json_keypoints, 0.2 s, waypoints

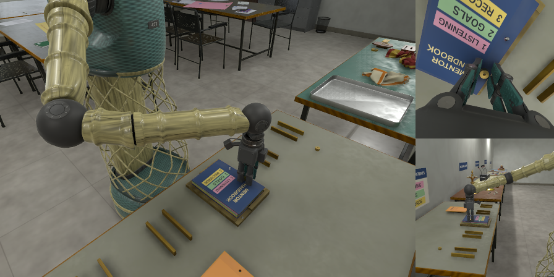R 762 -215 56, -1 0 -100, -7 100 0, 23. Base. Camera 964 -765 653, -43 66 -61, 84 55 0
{"arm": {"points": [762.9, -215.2, 175.5, 763.8, -236.2, 55.4, 760.7, -193.3, 55.6]}, "base": [0.0, 0.0, 0.000]}

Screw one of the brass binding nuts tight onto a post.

{"arm": {"points": [763.1, -214.3, 175.9, 779.6, -227.1, 55.9, 745.4, -202.0, 56.0]}, "base": [0.0, 0.0, 0.001]}
